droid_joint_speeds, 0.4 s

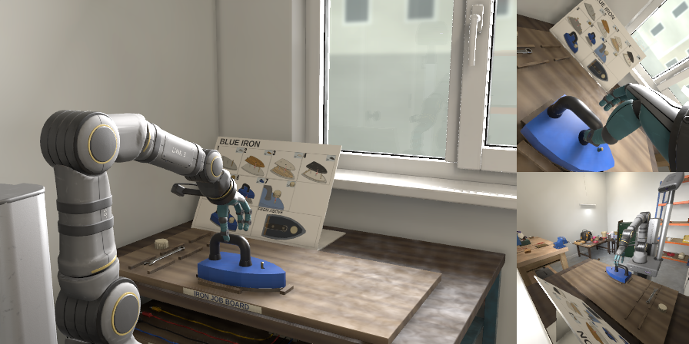R joints 0 -11 -4 123 -1 22 2, 478 -21 132, 15 0 -99, 98 -9 15, 51, tips 13 7 104, 17 71 105, 4 71 105. Torso joints 422. Base. Camera -578 -574 498, 89 42 -19, 42 -91 -1

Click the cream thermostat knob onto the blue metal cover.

[0.00, -0.03, 0.00, -0.05, 0.00, 0.08, 0.00, 0.37, 0.000, 0.000, 0.000, 0.000, 0.000, 0.000, 0.000, 0.000, 0.000, 0.000, 0.000, 0.000, 0.000]
